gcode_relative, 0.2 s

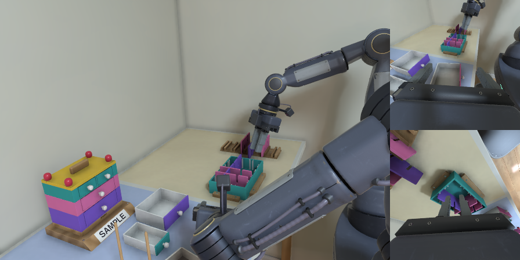R 434 -224 101, 24 24 -94, -71 70 0, 21. L 419 176 118, 18 -92 -35, -98 -17 -8, 110. Base. Camera 256 736 530, 36 -87 -34, -93 -37 -6

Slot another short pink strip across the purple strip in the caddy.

T1 G91 G1 X-3.1 Y-40.1 Z-0.1 A0.1 B-0.1 C10.4 S20.7
